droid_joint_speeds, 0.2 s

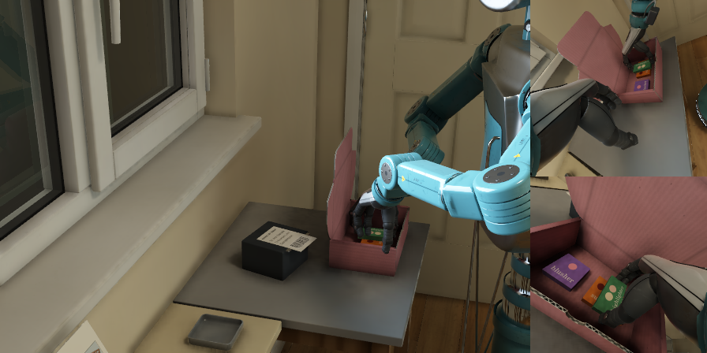R joints 45 30 -85 122 1 -92 99, 381 -65 33, 3 15 -99, 98 -19 0, 70, tips 15 2 124, 21 87 125, 4 88 125. L joints 75 67 -88 129 68 -44 4, 392 175 134, 0 0 -100, -48 87 0, 66, tips 15 -6 124, 21 -87 125, 4 -87 125. Torso joints 267. Base. Camera 486 1638 890, 9 -92 -39, -100 -9 0

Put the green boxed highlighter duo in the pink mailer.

[0.01, 0.01, 0.01, 0.03, 0.01, -0.02, -0.01, 0.26, 0.000, -0.051, 0.000, 0.000, 0.036, 0.000, 0.000, 0.021, 0.000, 0.00, 0.00, 0.00, 0.01, 0.00, 0.00, 0.01, 0.31, 0.000, 0.000, 0.000, 0.000, 0.000, 0.000, 0.000, 0.000, 0.000, 0.000, 0.000, 0.000, 0.00]
